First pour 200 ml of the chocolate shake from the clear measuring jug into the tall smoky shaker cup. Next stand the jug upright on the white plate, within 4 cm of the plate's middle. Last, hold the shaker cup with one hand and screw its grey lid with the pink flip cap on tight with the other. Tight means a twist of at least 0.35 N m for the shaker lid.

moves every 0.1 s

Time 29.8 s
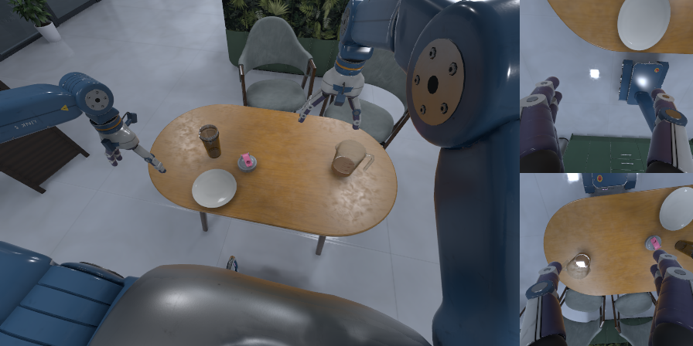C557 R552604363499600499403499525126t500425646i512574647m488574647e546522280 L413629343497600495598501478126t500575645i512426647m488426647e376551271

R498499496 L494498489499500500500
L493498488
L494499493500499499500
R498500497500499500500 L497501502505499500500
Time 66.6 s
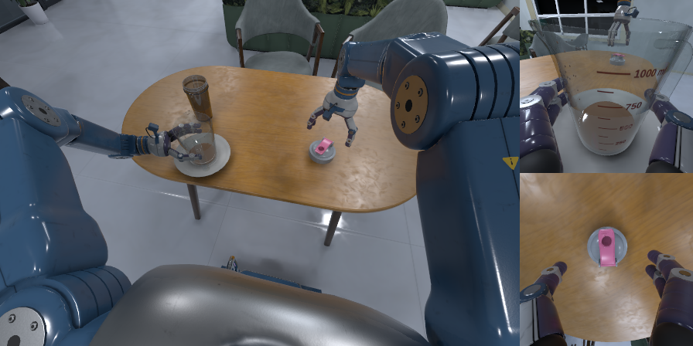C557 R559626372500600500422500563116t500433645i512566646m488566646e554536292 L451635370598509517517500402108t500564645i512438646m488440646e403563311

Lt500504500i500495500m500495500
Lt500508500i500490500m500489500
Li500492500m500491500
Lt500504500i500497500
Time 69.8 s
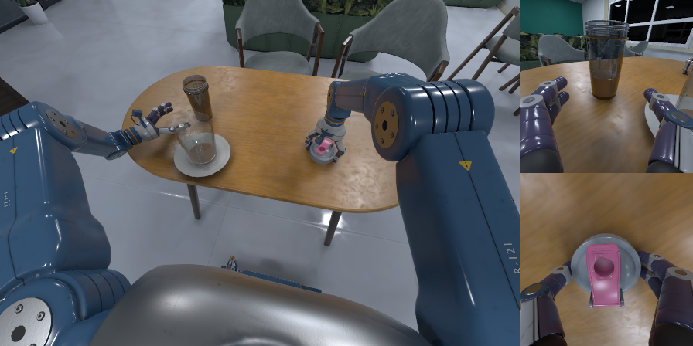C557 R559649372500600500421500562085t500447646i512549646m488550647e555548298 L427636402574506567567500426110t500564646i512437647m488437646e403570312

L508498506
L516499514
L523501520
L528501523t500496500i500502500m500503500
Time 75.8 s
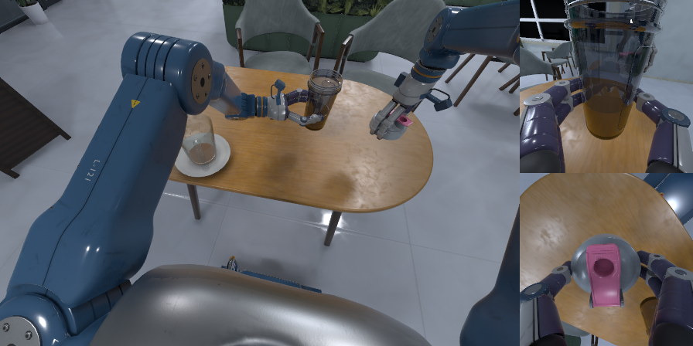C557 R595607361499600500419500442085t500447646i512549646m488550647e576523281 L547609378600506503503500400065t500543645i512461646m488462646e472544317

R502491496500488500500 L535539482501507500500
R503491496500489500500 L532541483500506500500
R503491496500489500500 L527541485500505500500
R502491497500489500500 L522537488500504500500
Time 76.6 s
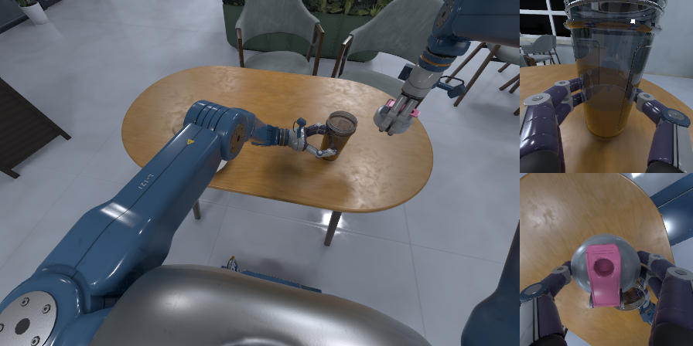C557 R594601362499600499439499421085t500447646i512549646m488550647e575522281 L563636371600506493493500400065t500543645i512461646m488462646e482573319

R468497506 L498503497
R460499508 L498501497
R456500509
R457501509
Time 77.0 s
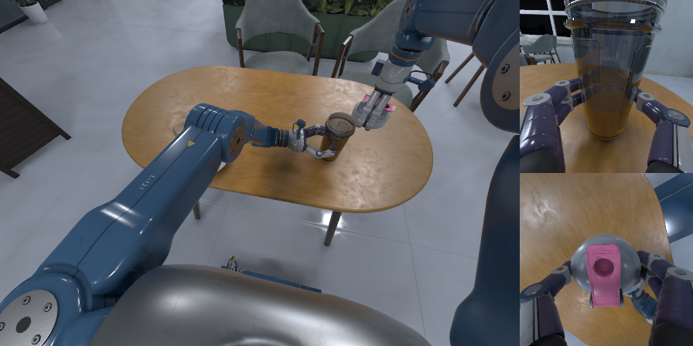C557 R581601366500600499441499419085t500447646i512549646m488550647e566523284 L564638371600506493493500400065t500543645i512461646m488462646e482575319

R462504507
R469507505
R478510502
R485510501501499500500
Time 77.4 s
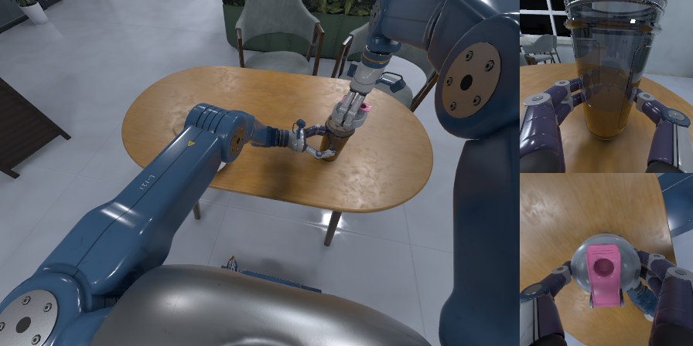C557 R567604369500600499441499419085t500447646i512549646m488550647e559527287 L563638371600506493493500400065t500543645i512461646m488462646e482575319

R491508499
R494505498
R497502497
R499500497500500501500
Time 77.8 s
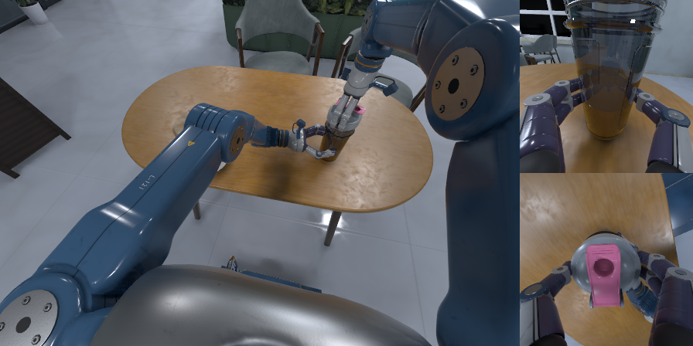C557 R565607370500600500441500419085t500447646i512549646m488550647e557528287 L563638371600506493493500400065t500543645i512461646m488462646e482575319

hold
hold
hold
R499499496
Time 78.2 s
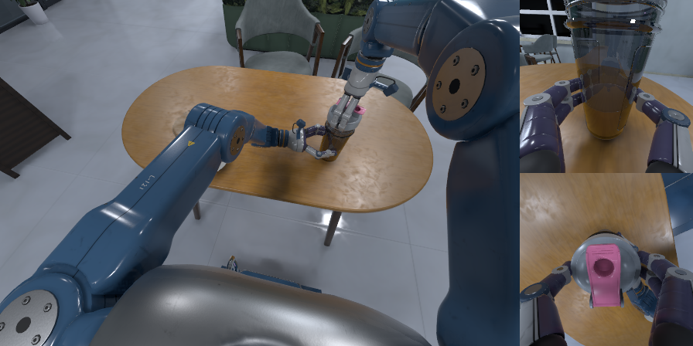C557 R565607370499600499441499419085t500447646i512549646m488550647e557528287 L563638371600506493493500400065t500543645i512461646m488462646e482575319

R499500497
R499503498
R500505498
R500505497
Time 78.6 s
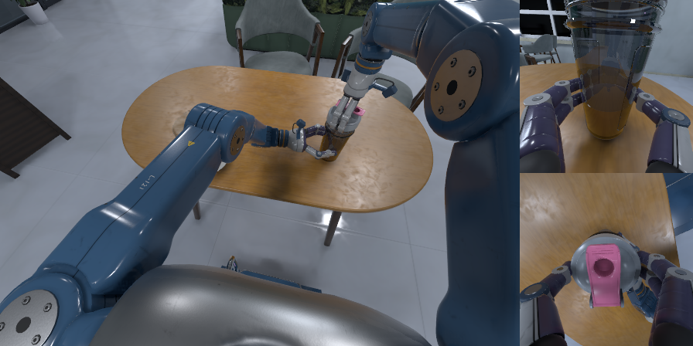C557 R566608370499600499441499419085t500447646i512549646m488550647e557528288 L563638371600506493493500400065t500543645i512461646m488462646e482575319

R499505497
R498505497
R499505497
R499505497
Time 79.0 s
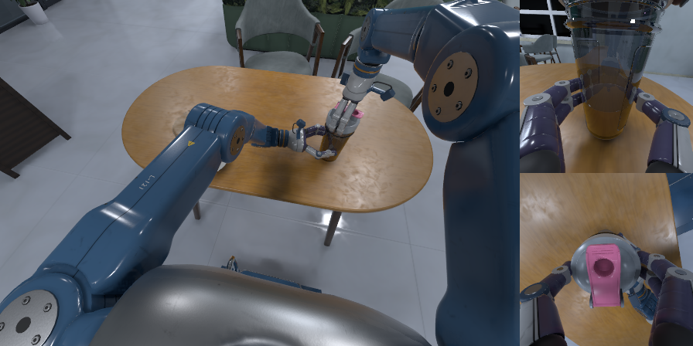C557 R566610370499600499441499419085t500447646i512549646m488550647e557529288 L563638371600506493493500400065t500543645i512461646m488462646e482575319

R499505497
R499505496
R499504496
hold
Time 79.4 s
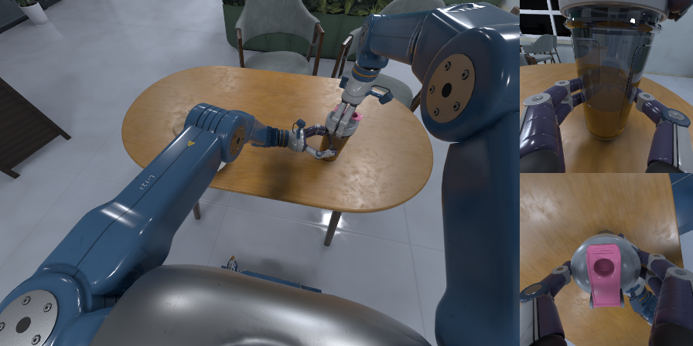C557 R566613370499600500441499419085t500446646i512548647m488550647e557530289 L563638371600506493493500400065t500543645i512461646m488462646e482575319

hold
R499500497500502500500t500514500i500489500m500487500
R498500497500520500500t500517500i500487500m500485500
R498500497500542500500
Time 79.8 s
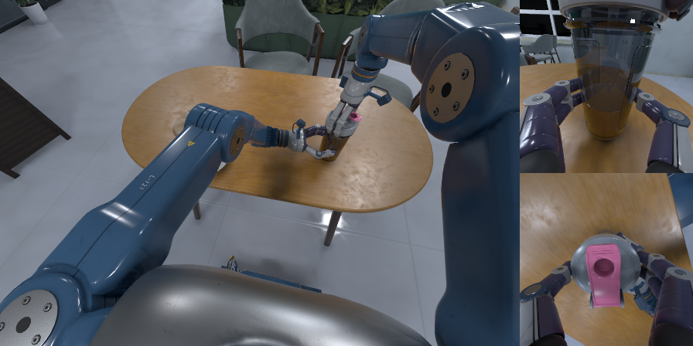C557 R565613370500600500428500431085t500447646i512548647m488549647e557529289 L563638371600506493493500400065t500543645i512461646m488462646e482575319

R498500497500555500500
R498501498499558500500
R498501498499557500500
R498500498500558499500
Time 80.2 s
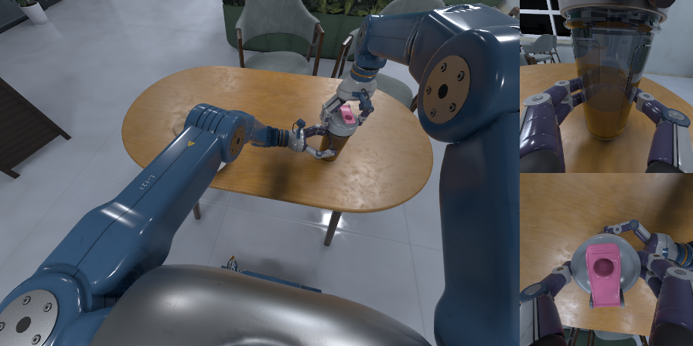C557 R565613370500600499400500494085t500447646i512548647m488549647e557530289 L563638371600506493493500400065t500543645i512461646m488462646e482575319

R498500498500559499500
R498500498500558500500
R499500499500558500500
R499501499500559499500
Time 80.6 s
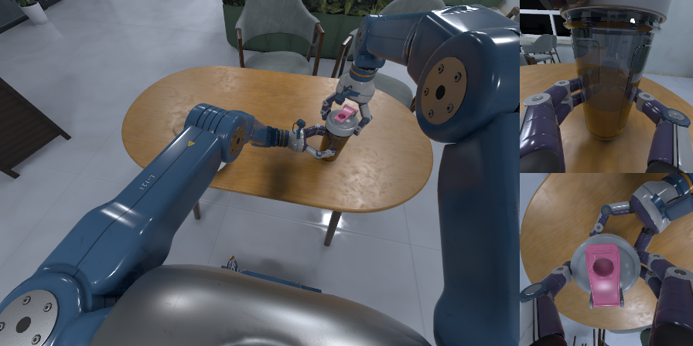C557 R564613371500600499435500576085t500447646i512548647m488549647e557530289 L563638371600506493493500400065t500543645i512461646m488462646e482575319

R499501499500558499500
R500500498500557500500
R500500498499558500500
R500500498499558500500
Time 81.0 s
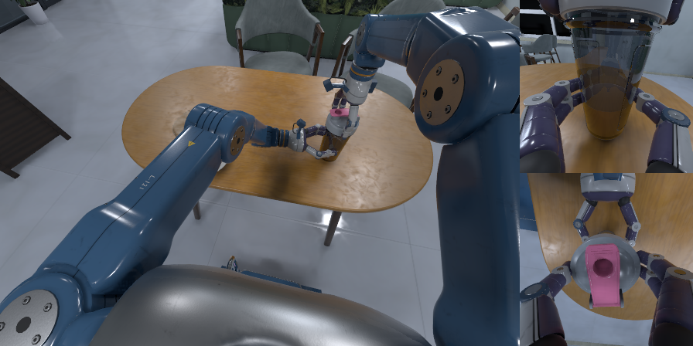C557 R565613371499600499511501599085t500447646i512548647m488549647e557531290 L563637371600506493493499400065t500543645i512461646m488462646e482575319

R500501497499558499500
R501501497500558499500
R501501497500558499500 L499498496
R501501497500558500500
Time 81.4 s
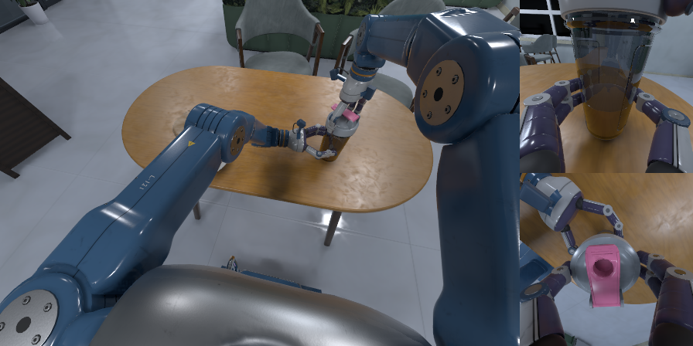C557 R565613372500600499574501568085t500446646i512548647m488549647e558532290 L564638371600506493493500400065t500543645i512461646m488462646e482575319

R500500497499558500500
R500500496499558500500
R500501496500559500500
R500501496500557500500
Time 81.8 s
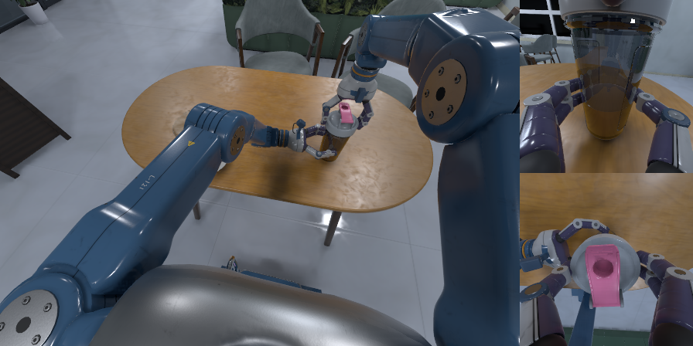C557 R566613372499600499598501483085t500446646i512548647m488549647e558532290 L563638371600506493493500400065t500543645i512461646m488462646e482575319

R500500496500546500500
R500501496500534500500
R499501496500526500500
R499500496500523500500
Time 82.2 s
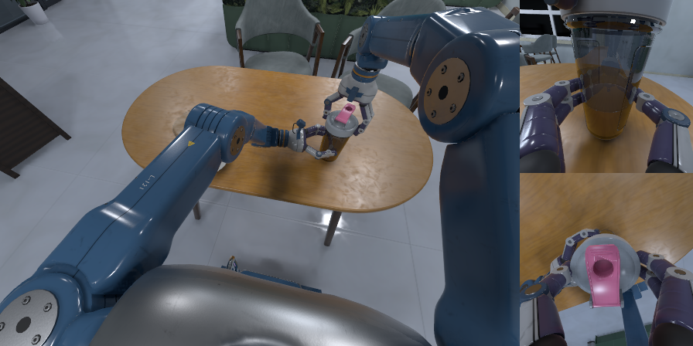C557 R566614371499600499579501439085t500446646i512548647m488549647e558531290 L563638371600506493493500400065t500543645i512461646m488462646e482575319

R499500497500523500500
R499501496500524500500
R499501496500524500500
R499500496500523500500
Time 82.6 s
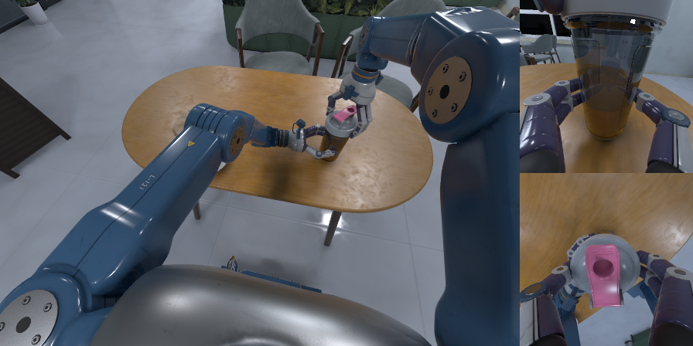C557 R566614371499600500555500416085t500446646i512548647m488549647e558531289 L563638371600506493493500400065t500543645i512461646m488462646e482575319

R499500497500523500500
R499500497500523500500
R499501496500523500500
R499500496500523500500
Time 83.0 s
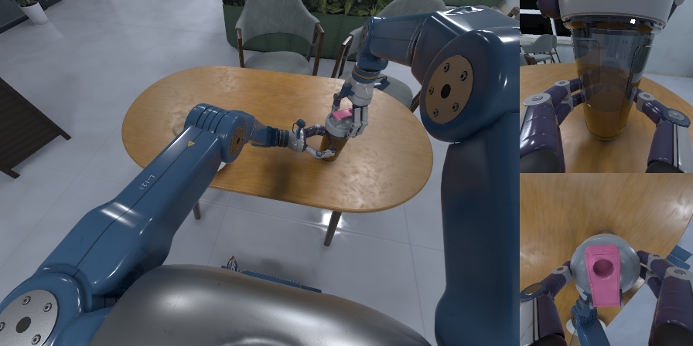C557 R566614371499600500524500403085t500446646i512548647m488549647e558530289 L563638371600506493493500400065t500543645i512461646m488462646e482575319

R499500497500516500500
hold
R499500497
hold
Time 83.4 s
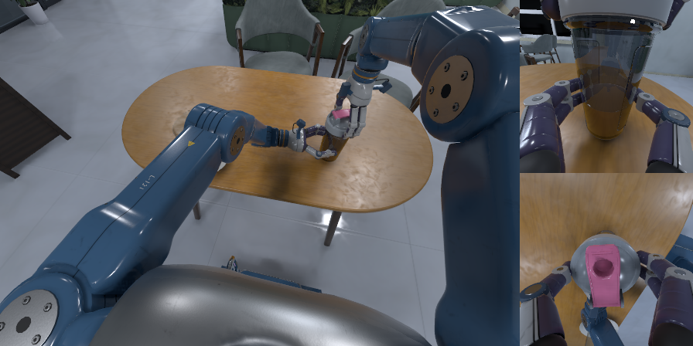C557 R566614371499600500515500401085t500447646i512548647m488549647e558530289 L563638371600506493493500400065t500543645i512461646m488462646e482575319

Rt500514500i500490500m500488500
Rt500505500i500496500m500495500
Rt500499500i500501500m500501500
Rt500497500i500503500m500503500
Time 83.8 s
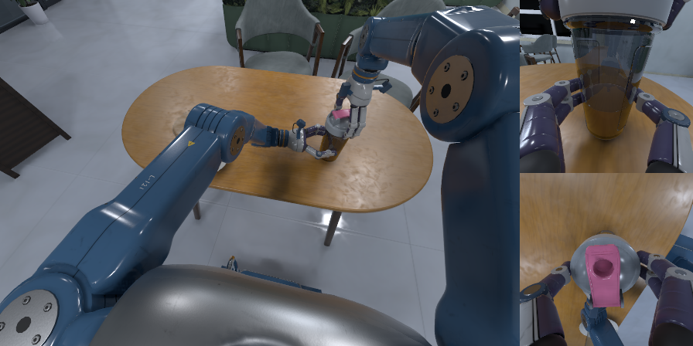C557 R566614371499600500515500401088t500445645i512549647m488550647e558530289 L563638371600506493493500400065t500543645i512461646m488462646e482575319

Rt500495500i500505500m500505500
Rt500491500i500512500m500511500
Rt500494500i500510500m500509500
Rt500497500m500505500
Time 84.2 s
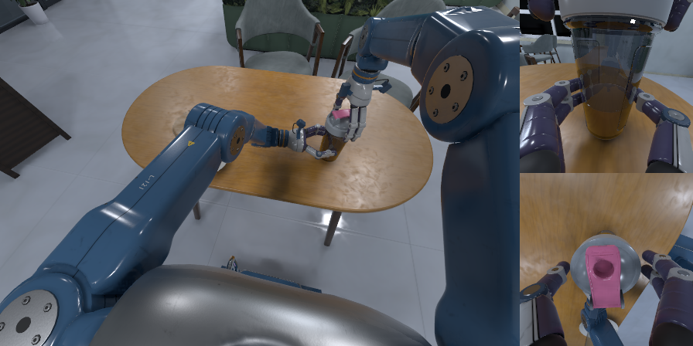C557 R566614371499600500515500401104t500438646i512558647m488559647e558530289 L563638371600506493493500400065t500543645i512461646m488462646e482575319

Rt500501500i500502500
hold
R499499497500497500500t500497500i500503500m500503500
R499499497500480499500t500496500i500504500m500505500
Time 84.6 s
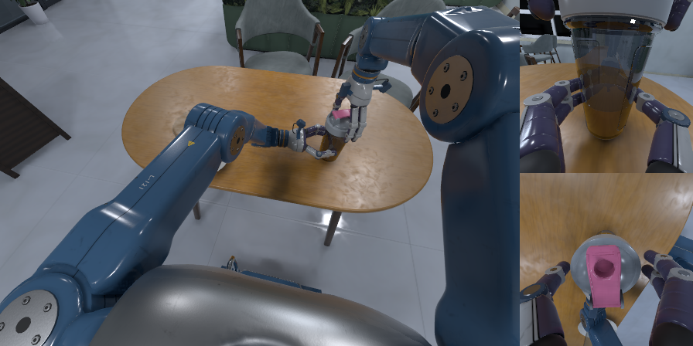C557 R566614371499600500519500402107t500437646i512562647m488561647e558530289 L563638371600506493493500400065t500543645i512461646m488462646e482575319

R498499498500460499500t500496500m500504500
R498499498500447499500
R499499498500445500500
R499499497500444501500
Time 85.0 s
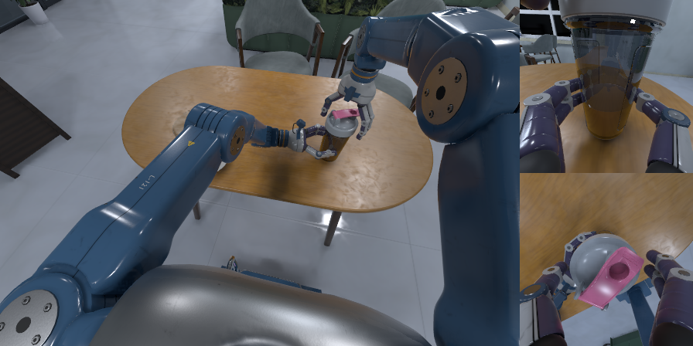C557 R566614371501600499572499431113t500434646i512564647m488564647e557531290 L563638371600506493493500400065t500543645i512461646m488462646e482575319

R499499497500444501500
R498500497501445501500
R498499498501445501500
R498499498500445500500
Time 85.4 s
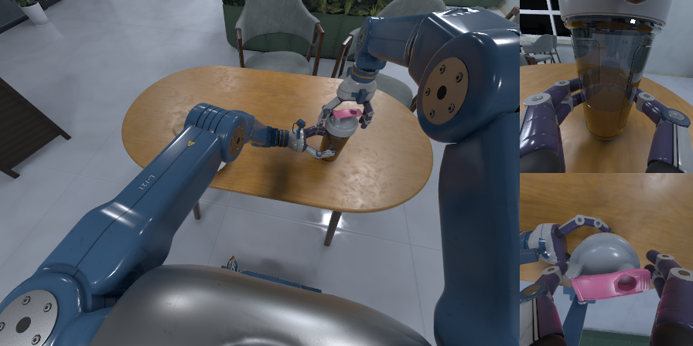C557 R566614371500600500599500513113t500434646i512564647m488564647e558531289 L563638371600506493493500400065t500543645i512461646m488462646e482575319

R499499497500445500500t500503500i500497500m500498500
R498499497500445500500t500506501
R498499497500444501500t500503500i500498500m500498500
R498499497500443501500t500505501i500497501m500497501
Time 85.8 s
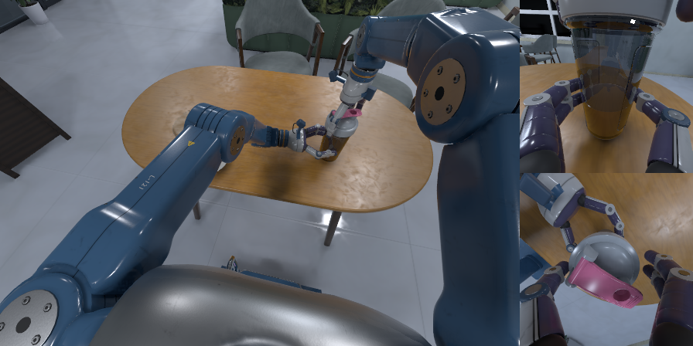C557 R565614371500600500569500573107t500438646i512562647m488562647e557531290 L563638371600506493493500400065t500543645i512461646m488462646e482575319

R499499497500444501500t500501500i500497500m500497500
R499499497500444500500t500501500
R498500497500446500500t500500499
R498500497500465501500t500510499i500489499m500490499
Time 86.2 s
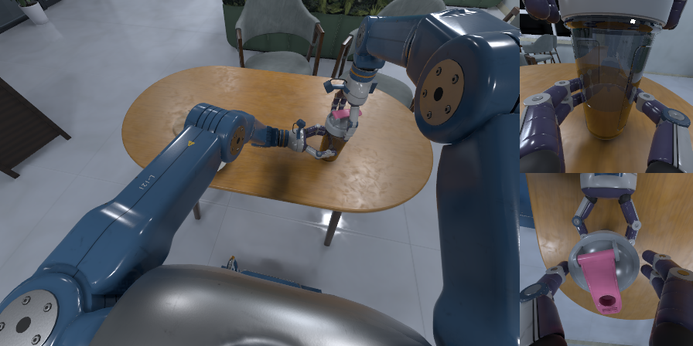C557 R565614372500600499491501600101t500440646i512558647m488559647e557531290 L563638371600506493493500400065t500543645i512461646m488462646e482575319

R498499497500485501500i500489500m500489500
Rt500510500i500489500m500489500
R499499497501499500500t500495500i500488500m500488500
Rt500498501i500499500m500499500
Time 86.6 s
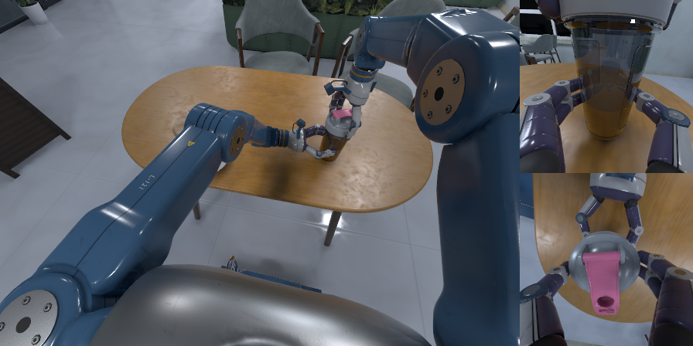C557 R565614372499600500485500599088t500442645i512547647m488547647e557531290 L563638371600506493493500400065t500543645i512461646m488462646e482575319

Rt500507501i500496500m500497500
Rt500517501i500495500m500495500
Rt500519500i500491500m500491500
Rt500518500i500486499m500487499
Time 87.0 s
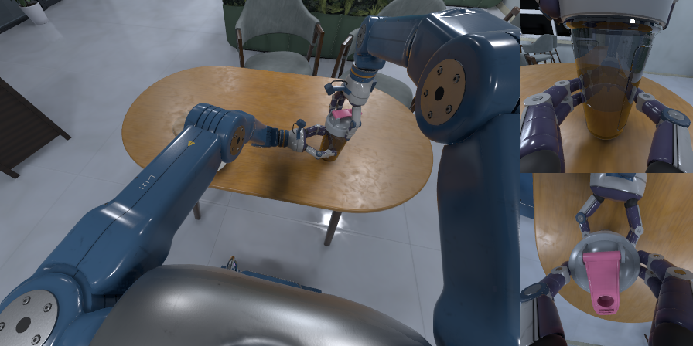C557 R565614372499600500485500599086t500445646i512548647m488548647e557531290 L563638371600506493493500400065t500543645i512461646m488462646e482575319

R499499497500500500500t500519499i500485499m500486499
hold
hold
hold
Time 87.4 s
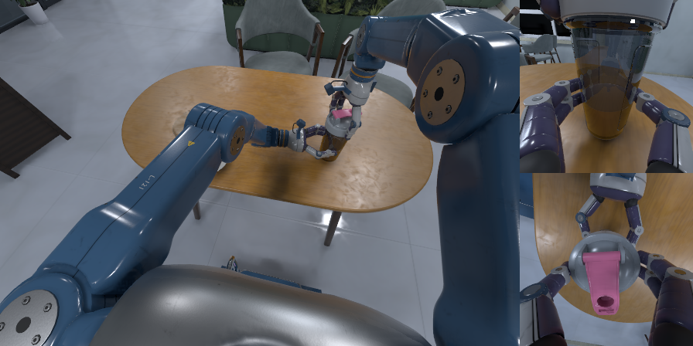C557 R565614372500600500485500599085t500445645i512548647m488548647e557531290 L563637371600506493493500400065t500543645i512461646m488462646e482575319

hold
hold
hold
R500498497
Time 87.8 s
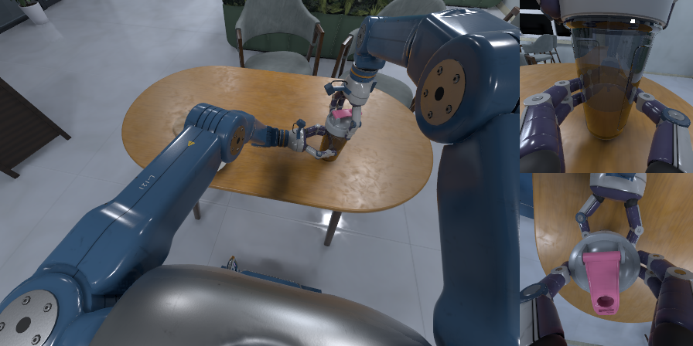C557 R565614372499600500485500599085t500445645i512548647m488548647e557531290 L563638371600506493493500400065t500543645i512461646m488462646e482575319

hold
hold
hold
R499499496500504500500
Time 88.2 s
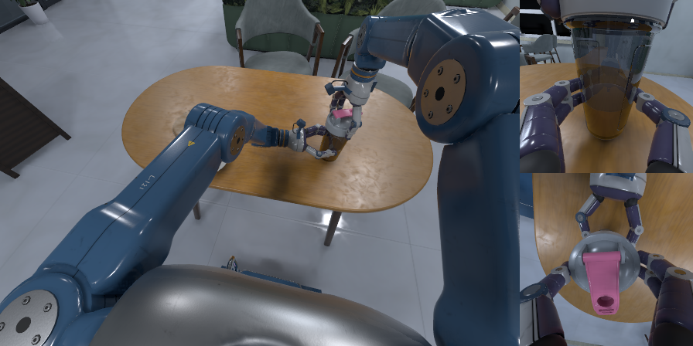C557 R565614372499600500485500599085t500445645i512548647m488548647e558531290 L564637371600506493493499400065t500543645i512461646m488462646e482575319

R499499496500513500500
R499500496500521500500
R500500497500524500500
R500501497500524500500
